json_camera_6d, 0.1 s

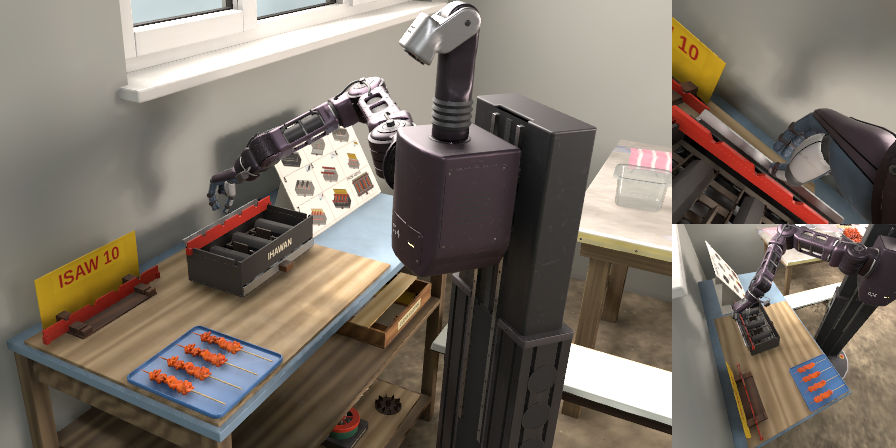R -278 -41 1721, -17 88 44, -87 -34 36, 13, tips 12 27 104, 20 52 105, 5 53 105, -8 34 55, -18 33 49. Base. Camera 844, 2 -91 -41
{"arm": {"position": [-0.278, -0.041, 1.721], "rotation": [-0.466, 0.320, -0.825, -0.869, -0.342, 0.359], "gripper": 0.013, "thumb": [0.012, 0.027, 0.104], "index": [0.020, 0.052, 0.105], "middle": [0.005, 0.053, 0.105], "ring": [-0.008, 0.034, 0.055], "little": [-0.018, 0.033, 0.049]}, "base": [0.000, 0.000, 0.000]}

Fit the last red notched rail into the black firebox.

{"arm": {"position": [-0.315, -0.026, 1.683], "rotation": [-0.473, 0.328, -0.818, -0.859, -0.376, 0.346], "gripper": 0.013, "thumb": [0.012, 0.026, 0.105], "index": [0.020, 0.052, 0.105], "middle": [0.005, 0.053, 0.105], "ring": [-0.008, 0.033, 0.055], "little": [-0.017, 0.033, 0.049]}, "base": [0.000, 0.000, 0.000]}
